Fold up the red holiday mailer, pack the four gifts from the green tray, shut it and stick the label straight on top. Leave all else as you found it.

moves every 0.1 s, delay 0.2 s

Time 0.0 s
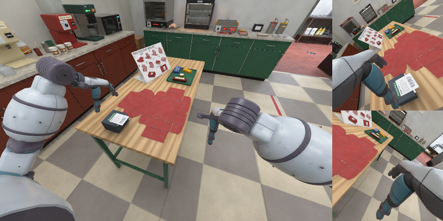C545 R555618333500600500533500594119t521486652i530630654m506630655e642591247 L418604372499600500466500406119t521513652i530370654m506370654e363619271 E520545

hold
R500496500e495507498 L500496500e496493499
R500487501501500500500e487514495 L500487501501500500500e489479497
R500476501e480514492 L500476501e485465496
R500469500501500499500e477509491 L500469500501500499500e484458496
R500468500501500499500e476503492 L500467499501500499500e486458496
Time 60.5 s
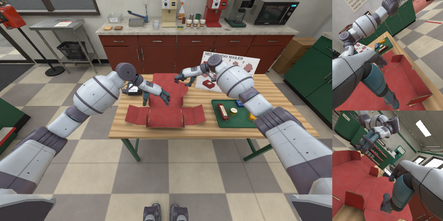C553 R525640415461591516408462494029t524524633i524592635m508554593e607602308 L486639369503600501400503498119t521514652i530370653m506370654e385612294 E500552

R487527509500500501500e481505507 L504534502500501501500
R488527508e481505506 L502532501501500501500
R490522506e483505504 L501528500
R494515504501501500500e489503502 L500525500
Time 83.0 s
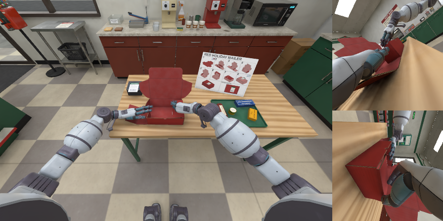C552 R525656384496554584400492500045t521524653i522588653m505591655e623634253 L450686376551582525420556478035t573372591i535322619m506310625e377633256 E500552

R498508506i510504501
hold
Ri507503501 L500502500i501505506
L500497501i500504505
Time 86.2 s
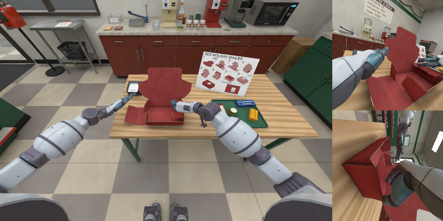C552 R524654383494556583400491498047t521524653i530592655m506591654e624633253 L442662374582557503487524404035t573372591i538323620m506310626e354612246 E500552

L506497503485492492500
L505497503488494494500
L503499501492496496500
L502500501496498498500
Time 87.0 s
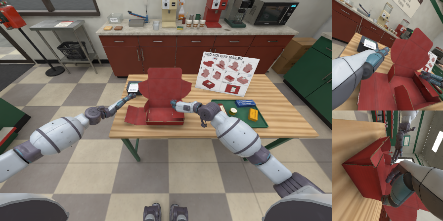C552 R524654383494556583400491498047t521524653i530591655m506591654e624633253 L445659375589546501502498400035t573372591i538323620m506310626e349604251 E500552

hold
hold
L501500501
hold
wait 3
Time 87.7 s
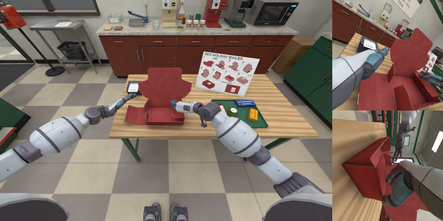C552 R524654383494556583400491498046t521524653i530591655m506591654e624633253 L445659375589546501502499400035t573372591i538323620m506310626e349604251 E500552

Lt514508502i498502502m500501501
Lt534539518i496507506m500504502
Lt531581538i494512508m499518507
Lt494616548i494513508m499524505
Lt439627531i496510505m499522502
Lt421599504
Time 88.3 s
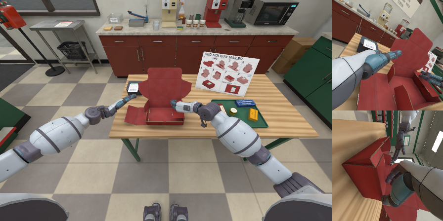C552 R524654383494556583400491498046t521524653i530591655m506591654e624633253 L445659375589546501502499400092t605443628i532335628m506328633e349604251 E500552

Lt440557489m500504499
Lt470525487
Lt488509494
Lt495503496
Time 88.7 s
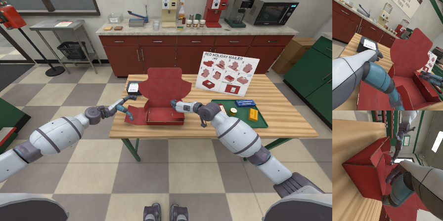C552 R524654383494556583400491498046t521524653i530591655m506591654e624633253 L445659375589546501502499400119t527541634i530340630m505339632e349604251 E500552

Li501502502m500502502
Lt505498505i504506507m501505508
Lt505499505m501505508
Lt505498505i503504505m501506508
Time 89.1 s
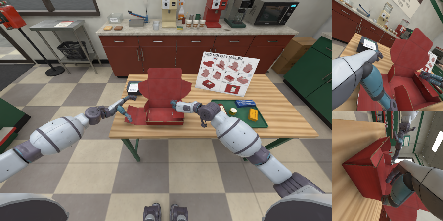C552 R524654383494556583400491498046t521524653i530591655m506591654e624633253 L445659375589546501502499400119t523544632i531342633m506341634e349604251 E500552

Lt498497504i501498501m500506507
Lt497496504i501496499m500505507
Li501495498m500502504
Li501494497m500498502
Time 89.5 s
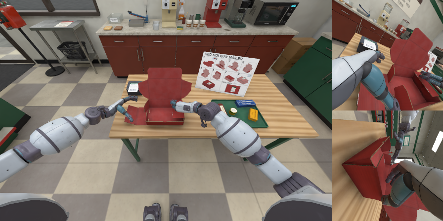C552 R524654383494556583400491498046t521524653i530591655m506591654e624633253 L445659375589546501502499400119t525540639i534343637m506348644e349604251 E500552

Li500494497m500495500
Li500494496m500495499
Li500495496m500494499
Lm500494499
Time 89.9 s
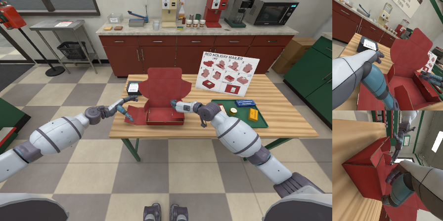C552 R524654383494556583400491498046t521524653i530591655m506591654e624633253 L445659375589546501502499400119t524539640i535335633m506344646e349604251 E500552

Lm500495499
Lm500494498
hold
Lt499497502i499506505m500499500
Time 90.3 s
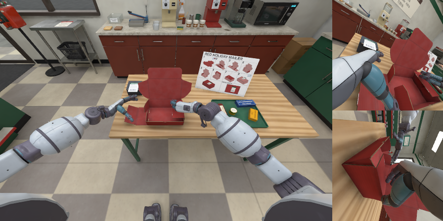C552 R524654383494556583400491498046t521524653i530591655m506591654e624633253 L445659375589546501502499400119t524539640i535332630m506337644e349604251 E500552

Lt499489506i497518514m500511505
Lt498481510i496527519m500524510
Lt498479510i496529517m500530510
Li497521511m499524506
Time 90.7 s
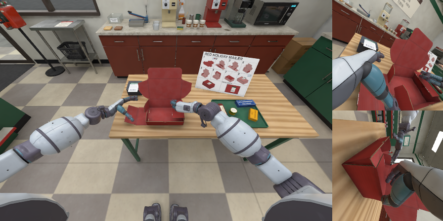C552 R524654383494556583400491498046t521524653i530591655m506591654e624633253 L445659375589546501502499400119t523529645i533347642m506345648e349604251 E500552

Li498513505
Lt500497501i499504501
hold
hold
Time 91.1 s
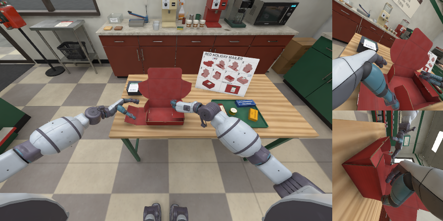C552 R524654383494556583400491498046t521524653i530591655m506591654e624633253 L445659375589546501502499400119t521515652i530370653m505369654e349604251 E500552

L502499501501500498500t500493501i500508501m500504500
L503496501502501495500t500489501i500511501m500507500
L505492501505501490500t500487501i500513501m500510500
L506488501507502487500t500488500i500511500m500511500
L509488500508502485500t500489500i500511500m500511500e529542482
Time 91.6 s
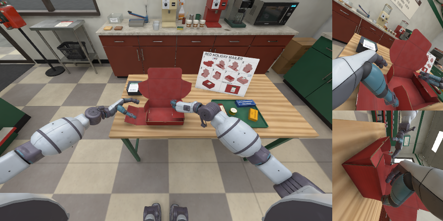C552 R524655383494556583400491498046t521524653i530591655m506591654e624633253 L446657375591542501501500400108t522506653i529380654m505374654e353610248 E500552

L510487501508501485500t500489500i500511500m500511500
Ri503495500 L512491501506501488500t500489500i500511500m500511500
L515494501504501492500t500494500i500506500m500511500
L516497501502501495500t500496500i500506500m500511500
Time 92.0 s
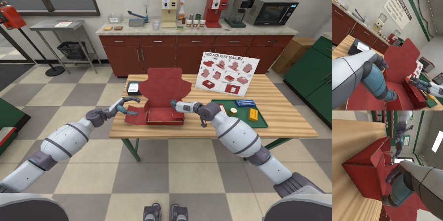C552 R524654383494556583400491498046t521524653i530591655m506591654e624633253 L450651375597524503500511401081t522492653i529393654m506388654e364625242 E500552

L517500501501500497500t500496500m500505500
L516501501m500504500
L517502501t500493500i500505500
Ri502496499 L516502501t499500500i501500500m500501500
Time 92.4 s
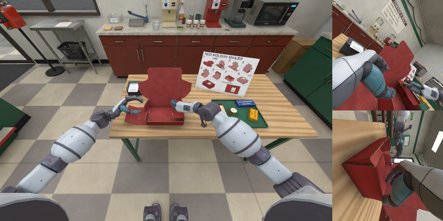C552 R524654383494555583400491499046t521524653i530591655m506591654e624633253 L456650375598517503500514401066t522486653i529401654m506399654e369629242 E500552

L516502501t500498500i500501500m500501500
L516501501t500501500i500498500
L516502501e504502505
Ri501495500 L512504501e504502504
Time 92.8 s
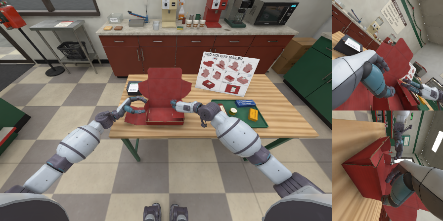C552 R524654383494555583400491499047t521524653i530591654m506591654e624633253 L462650375598517503500514401061t521483653i530402654m506400654e371631243 E500552

L508507501e504503502
L504510500
L502509501
hold
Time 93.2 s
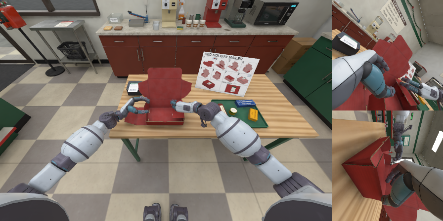C552 R524655383494556583400491499046t521524653i530591655m506591654e624633253 L467652375598517503500514401062t522483653i530401654m506400654e373632244 E500552

hold
hold
L500503501
R503508502 L500505501
L500507500
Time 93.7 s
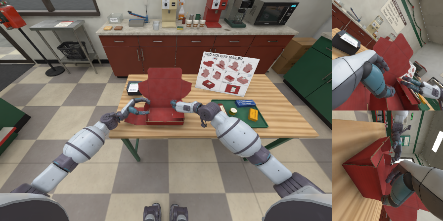C552 R524655383494556583400491498046t521524653i530591655m506591654e624633253 L467654375598517503500514401062t522483653i530401654m506400654e373633244 E500552

R503507502 L500507500501500500500
L500507501
R503506502 L501506501
Ri502496499 Lt498501500
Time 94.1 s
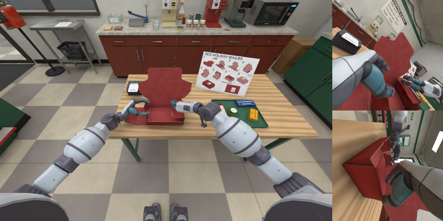C552 R524654383494556583400491499046t521524653i530591655m506591654e624633253 L467656375598517503500515401061t523483653i530401654m506400654e375634243 E500552

Lt496501500
Lt495501500
Lt494501500
Lt493501500
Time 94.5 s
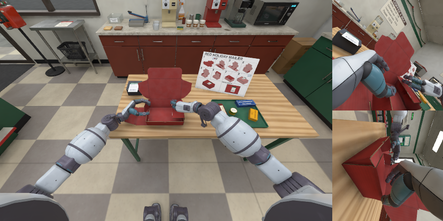C552 R524654383494556583400491499047t521524653i530592654m506591654e624633253 L467657375598517503500515401061t525482653i530401654m506400654e376635244 E500552

hold
Lt492502499
Lt492503499
Ri501495500
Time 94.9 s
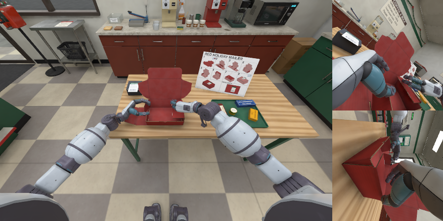C552 R524654383494556583400491499047t521524653i530592654m506591654e624633253 L467657375598517503500515401060t524481654i530401654m506400654e375635244 E500552

Lt492504499
L500504500t496499500i500502500m500502500
L500506500t498495500i500506500m500506500
L501507501t498492500i500509500m500509500
L501507501t498490500i500511500m500511500
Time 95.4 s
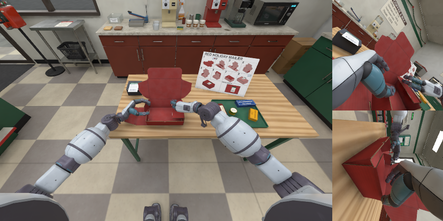C552 R524654383494556583400491499047t521524653i530592655m506591654e624633253 L467657375598517503500515401056t524479653i530403654m506402654e376635244 E500552

L501507500t497490500i500511500m499512500
Ri501495499 L500508500t498491500i500510500m499513500
Lt498498500i500504500m499511499
L500507500t498498500i500503500m499506499
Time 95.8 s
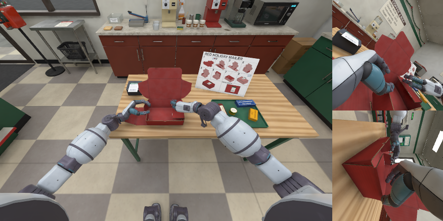C552 R524654383494556583400491499047t521524653i530592655m506591654e624633253 L467658375598518503500516401033t524467653i529416655m507412655e377636244 E500552

L501507500m499501500
L501507500t498487496i500510497m499504498
L501507500t500475492i500518495m499509497
L501508500t500476492i500517495m499510497
